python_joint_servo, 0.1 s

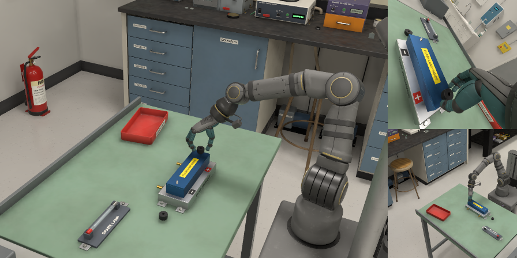R joints -79 -27 -93 114 -2 37 -47, 456 -93 90, 0 0 -100, 89 45 0, 31, tips 13 17 104, 17 61 105, 3 61 105. Torso joints 467. Base. Camera 43 1015 842, 32 -80 -50, -92 -40 5
arm.servo_j([-1.383, -0.477, -1.624, 1.991, -0.030, 0.654, -0.816])
arm.gripper.move(0.031)
arm.move_thumb(0.013, 0.017, 0.104)
arm.move_index(0.017, 0.061, 0.105)
arm.move_middle(0.003, 0.061, 0.105)
torso.move(0.467)
base.move(0.000, 0.000, 0.000)

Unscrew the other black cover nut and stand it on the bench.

arm.servo_j([-0.917, -0.144, -1.190, 2.146, 0.008, 0.420, -0.242])
